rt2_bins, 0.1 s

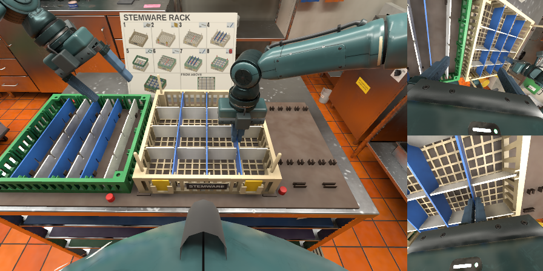R 479 -92 83, 0 0 -100, -1 -100 0, 4. L 525 230 219, 0 -50 -86, 0 -86 50, 110. Base. Head 0 48. Camera 108 0 503, 67 0 -74, 0 -100 0

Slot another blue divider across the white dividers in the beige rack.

0 128 128 128 128 128 128 219 128 128 128 128 128 128 0 128 128 128 128 128
